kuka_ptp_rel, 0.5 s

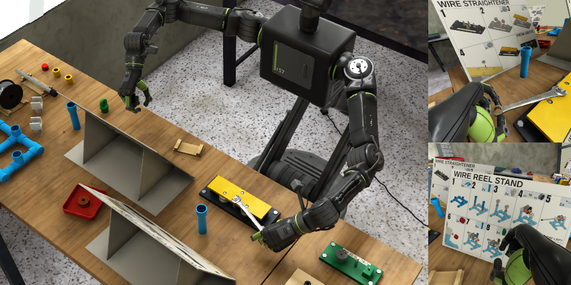R joints 104 67 -92 93 -77 54 -145, 555 -281 146, 2 52 -86, 100 -1 1, 8, tips 18 31 107, 18 63 108, 7 44 74, -10 40 66, -22 39 59. L joints 69 36 -40 48 90 -73 -11, 651 276 36, -13 -50 -86, -95 32 -4, 5, tips 19 -33 106, 21 -60 108, 6 -46 62, -10 -42 56, -22 -42 50. Torso joints 315. Base. Camera 1493 802 1497, -52 -44 -73, -63 78 -2

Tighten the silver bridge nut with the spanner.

R: PTP_REL {A1 -0.02, A2 -0.07, A3 -0.01, A4 -0.06, A5 -0.01, A6 0.00, A7 0.00}
R: GRIP(7.4)
L: PTP_REL {A1 -2.21, A2 2.83, A3 0.36, A4 5.97, A5 -0.80, A6 1.60, A7 5.31}
L: GRIP(0.0)
L: SET_thumb({thumb_x 0.4, thumb_y 0.5, thumb_z 0.1})
L: SET_index({index_x 0.0, index_y 0.4, index_z -0.5})
L: SET_ring({ring_x 0.3, ring_y -1.0, ring_z -1.0})
